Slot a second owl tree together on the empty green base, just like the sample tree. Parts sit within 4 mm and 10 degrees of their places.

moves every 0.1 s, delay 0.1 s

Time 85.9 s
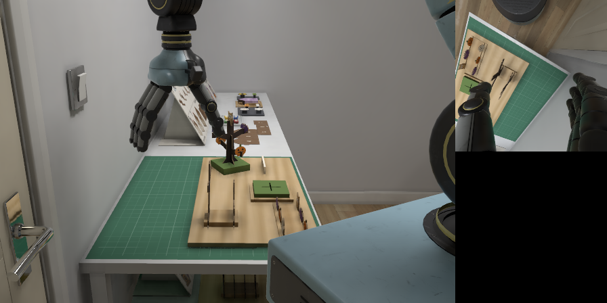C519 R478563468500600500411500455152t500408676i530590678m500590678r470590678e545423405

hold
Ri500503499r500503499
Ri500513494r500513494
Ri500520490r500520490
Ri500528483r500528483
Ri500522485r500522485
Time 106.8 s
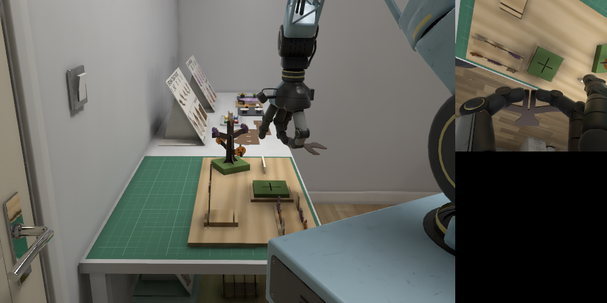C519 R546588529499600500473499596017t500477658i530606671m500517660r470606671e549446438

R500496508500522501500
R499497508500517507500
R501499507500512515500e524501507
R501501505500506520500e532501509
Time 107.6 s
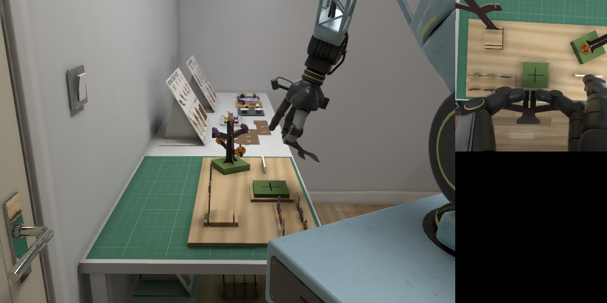C519 R544588534457590501501500600017t500477658i530606671m500517660r470606671e568449446

R499503503501500525500e549517516
R498504503501500525500
R499503504501500526500
R499504504501500526500
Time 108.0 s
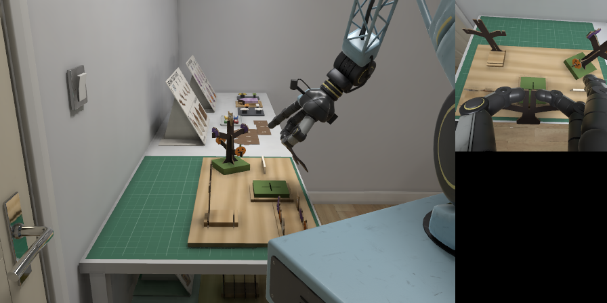C519 R542589535429570501501500600017t500477658i530606671m500517660r470606671e588458453

R498504503502500526500
R498504503502500526500
R498504503501500526500
R498505504501500525500
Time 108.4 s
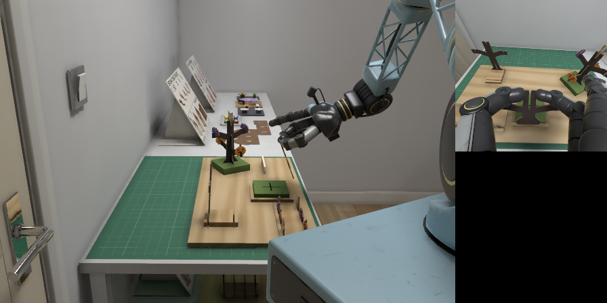C519 R541590537409541501501500600017t500477658i530606671m500517660r470606671e605474460

R497505503501500525500e531549514
R498504502501500522500e524544511
R498503502501500517500
R495505501502500510500
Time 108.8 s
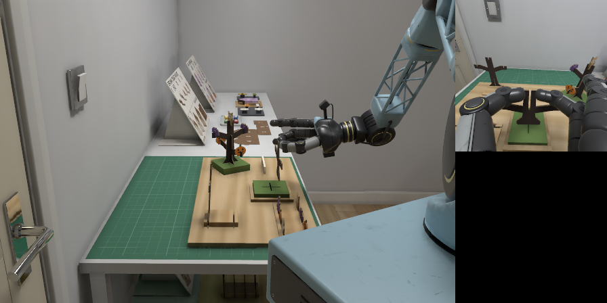C519 R540591538401510501501499600017t500477658i530606671m500517660r470606671e615491465

R492509500
R491511500502501501500
R491510500
R495505500
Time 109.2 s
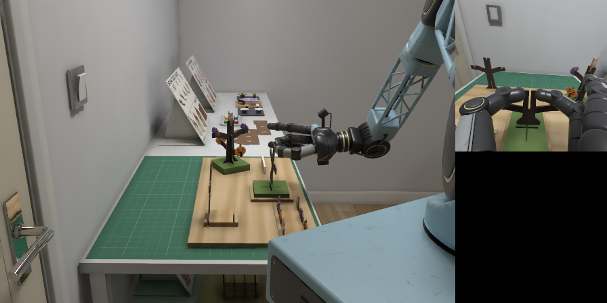C519 R536595538400508502502497600017t500477658i530606671m500517660r470606671e615497467

R498502500
hold
hold
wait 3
R499502499499500498500
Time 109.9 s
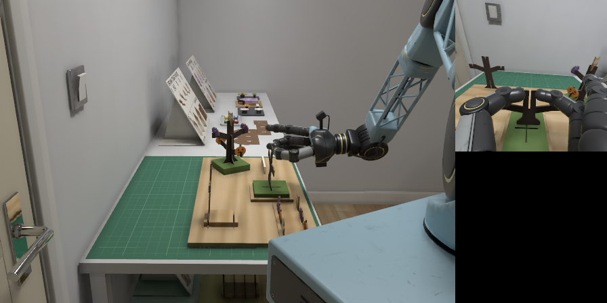C519 R536595538400509502502497600017t500477658i530606671m500517660r470606671e615497467

R499505499497500496500
R499505500
R499503500499500498500
R500502500
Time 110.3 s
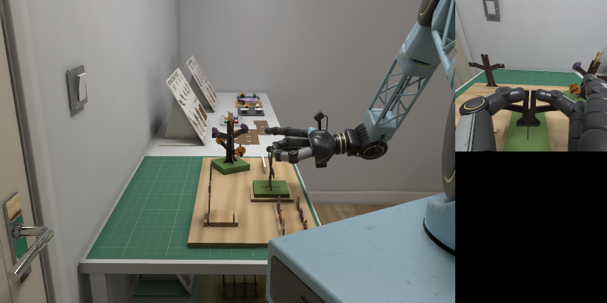C519 R536597538401513502502500600017t500477658i530606671m500517660r470606671e614496467

hold
hold
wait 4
R500501500
R500503500
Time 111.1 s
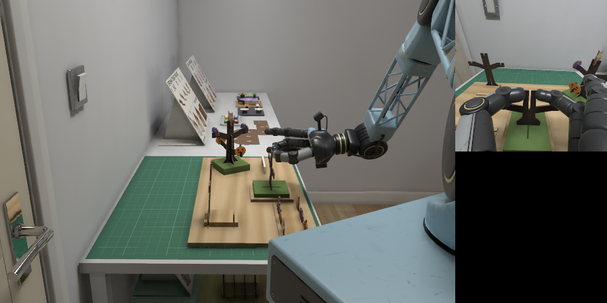C519 R536598538401513502502500600017t500477658i530606671m500517660r470606671e613496467

hold
hold
Rt500503499m500494497
hold
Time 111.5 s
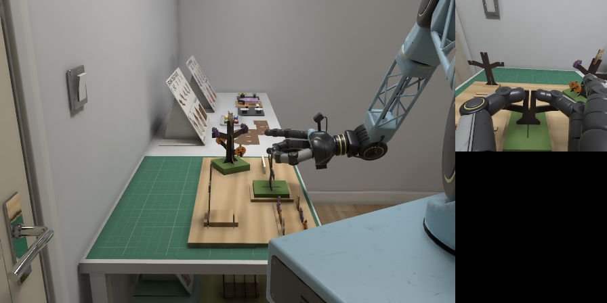C519 R536598538401513502502500600017t500477658i530606671m500517660r470606671e614497468

hold
R500504500
R500507500
R500508500
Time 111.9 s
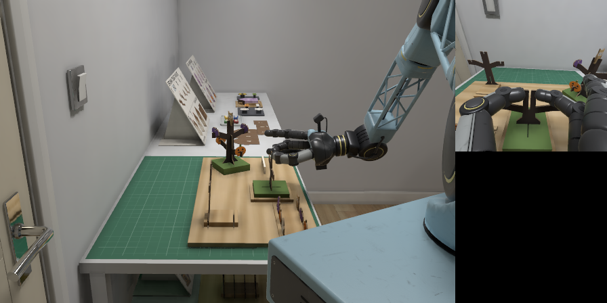C519 R536600538401513502502500600017t500477659i530606671m500517660r470606671e614498468

R500505499
R500502499
hold
hold
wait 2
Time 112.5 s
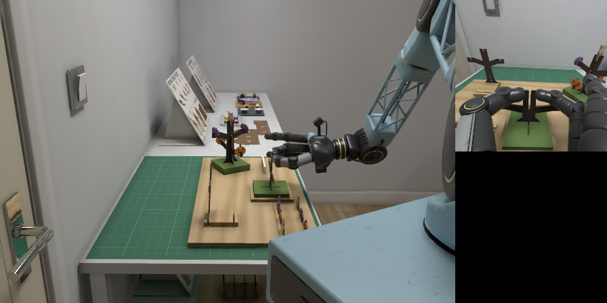C519 R536601538401513502502500600017t500477659i530606671m500517660r470606671e614499468

Rt500502499m500497498
Rt500499500m500499500
Rm500501500
hold
Rt500498500i500501499m500502500r500501499
Rt500496500i500510494m500506500r500510494
Rt500493500i500514490m500509500r500514490
Rt500490501i500514490m500511500r500514490
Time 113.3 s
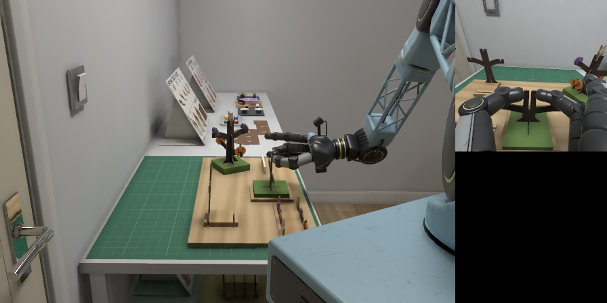C519 R536601538401513502502500600023t500474659i530612667m500521660r470612667e614499468

Ri500506495m500509500r500506495
Rt500496500i500505496r500505496
Rt500499499i500505495r500505495
Ri500504496r500504496
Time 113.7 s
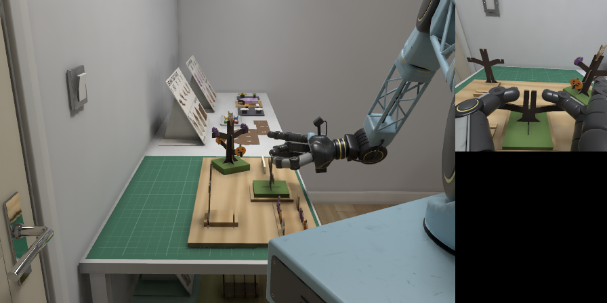C519 R536601538401513502502500600041t500467658i530622660m500531661r470622660e614499468

R504500500i500503497r500503497
R511500500i500505496r500505496
R516500500
R518500499
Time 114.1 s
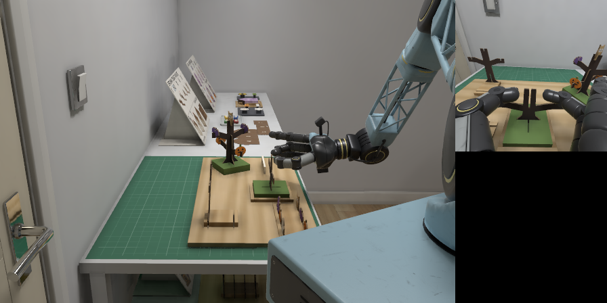C519 R540601538401513502502500600041t500467658i530624658m500531661r470624658e616499468

R519496499i500501499r500501499
R520490499
R517487498
R513488497501499498500
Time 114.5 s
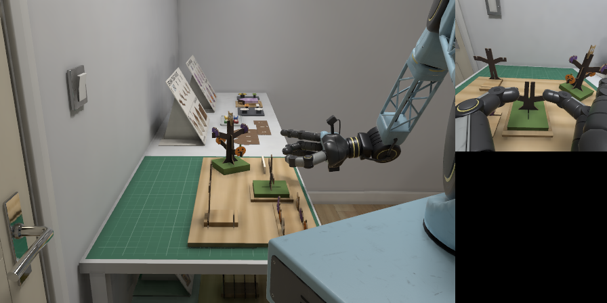C519 R548598538401513502502500600041t500467658i530625657m500531661r470625657e619497466

R508491495503497493500e492479496
R503493491505494486500
R497496487507493482500
R496497485508492479500
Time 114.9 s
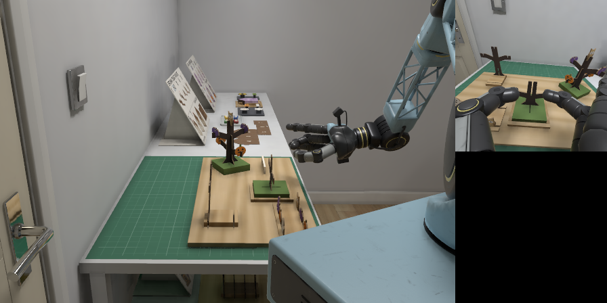C519 R550596535404527498496494600041t500467658i530625657m500531661r470625657e614485463

R497497485508491478500
R497496485508491478500
R496497485508491478500
R496497485508491478500
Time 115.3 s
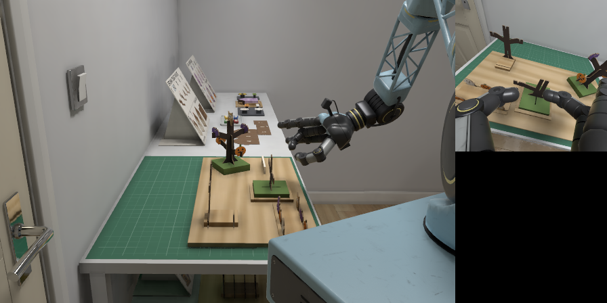C519 R549595527419558492479484597041t500467658i530625657m500531661r470625657e601467457

R496497484507492477500
R495497484508492477500
R495497484508491478500
R496498484508491478500
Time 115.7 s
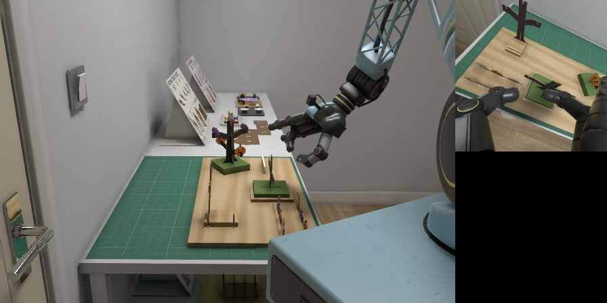C519 R548595521442581492462482591041t500467658i530625657m500531661r470625657e585452449

R496498484508492477500e451472476
R494498484508492477500
R494498483508492477500e454478475
R495499483507491477500e461481475
